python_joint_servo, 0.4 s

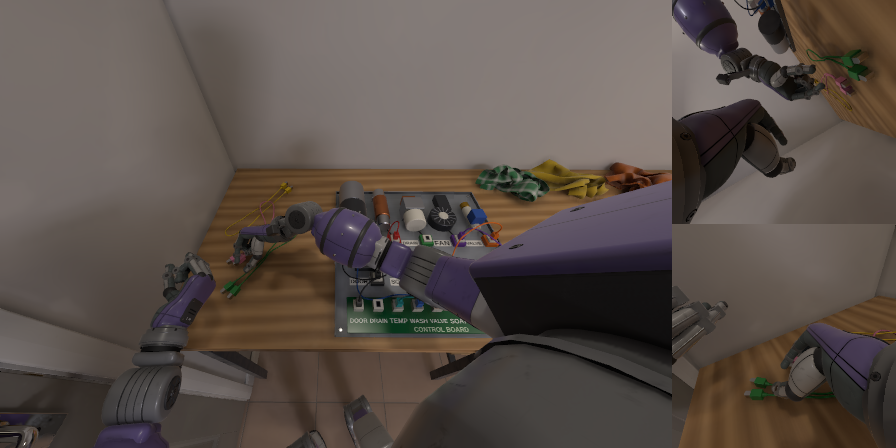R joints 40 19 -39 82 66 -49 14, 475 40 896, -26 64 -73, 93 38 0, 13, tips 15 27 124, 15 67 125, 6 44 74, -10 40 66. L joints -2 24 -17 117 8 -1 -79, 458 138 1000, 98 22 4, -21 98 -5, 12, tips 15 -27 124, 15 -66 125, 6 -43 74, -10 -40 66. Torso joints 518. Base. Head -28 50. Camera 97 -36 1409, 57 -30 -77, -47 -88 0
right.servo_j([0.701, 0.339, -0.685, 1.436, 1.147, -0.851, 0.243])
right.gripper.move(0.013)
right.move_thumb(0.015, 0.027, 0.124)
right.move_index(0.015, 0.067, 0.125)
right.move_middle(0.006, 0.044, 0.074)
right.move_ring(-0.010, 0.040, 0.066)
left.servo_j([-0.034, 0.416, -0.292, 2.038, 0.140, -0.020, -1.385])
left.gripper.move(0.012)
left.move_thumb(0.015, -0.027, 0.124)
left.move_index(0.015, -0.066, 0.125)
left.move_middle(0.006, -0.043, 0.074)
left.move_ring(-0.010, -0.040, 0.066)
torso.move(0.518)
base.move(0.000, 0.000, 0.000)
head.move(-0.488, 0.871)

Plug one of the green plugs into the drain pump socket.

right.servo_j([0.697, 0.313, -0.693, 1.390, 1.140, -0.821, 0.215])
right.move_thumb(0.015, 0.026, 0.124)
right.move_middle(0.006, 0.044, 0.073)
left.servo_j([-0.034, 0.418, -0.293, 2.036, 0.141, -0.018, -1.384])
left.move_index(0.015, -0.066, 0.126)
